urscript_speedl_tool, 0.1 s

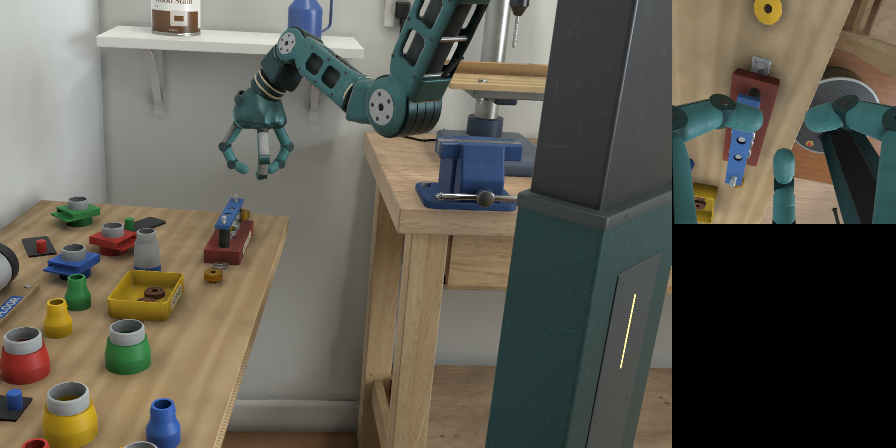R -120 391 1363, 0 100 -1, 96 0 -29, 37, tips 0 -27 136, 23 14 136, -23 14 136. Base. Camera 501, 2 33 94, 100 -6 0

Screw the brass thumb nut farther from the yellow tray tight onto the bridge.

speedl(in_tool([0.102, 0.004, 0.041, 0.02, 0.03, 0.27]), a=5)
rq_move(191)
set_thumb([0.000, -0.003, 0.010])
set_index([0.008, 0.004, 0.009])
set_middle([-0.008, 0.004, 0.009])
set_base([0.000, 0.000, 0.00])
